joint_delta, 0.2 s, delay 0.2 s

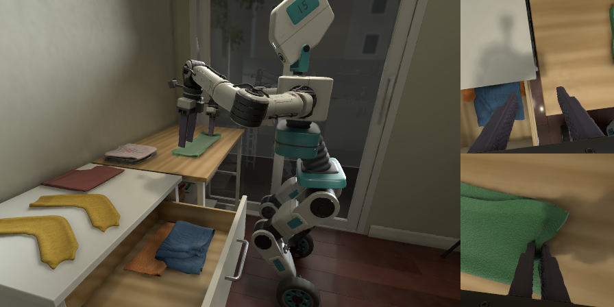R joints 82 43 -83 74 -84 82 -151, 558 -238 777, 0 24 -97, 2 -97 -24, 10. L joints 93 68 -75 110 90 -99 43, 452 339 907, 17 0 -99, 3 -100 0, 61. Torso joints 240. Base. Camera 81 1098 1163, 23 -91 -34, -97 -26 3

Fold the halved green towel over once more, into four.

R499498500499500500501496 L500499500499500500500500
